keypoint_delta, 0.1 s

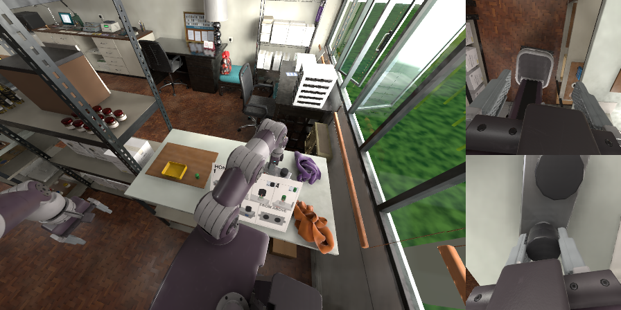R 240 799 546, 0 100 0, -23 0 -97, 44. L -472 561 140, 0 100 0, 36 0 93, 94. Base. Head -69 52. Camera 874, 0 79 62, 100 0 0

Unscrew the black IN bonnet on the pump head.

R501499501472500490528500509 L500500500501500500501500500 B500500500 E501500
